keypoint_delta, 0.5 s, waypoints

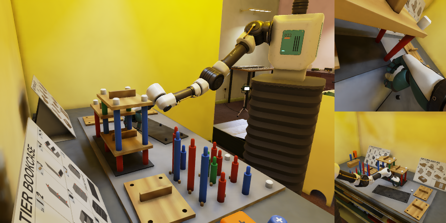R -165 412 1031, -7 100 -2, -93 -5 36, 26, tips 15 26 124, 24 66 126, 6 67 125, -10 40 66, -22 39 60. Base. Camera 450, 0 30 96, 100 -1 0

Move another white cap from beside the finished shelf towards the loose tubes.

R500506500477498509524501491t500505500i500490500m500491500r500500500l500500500 B500500500
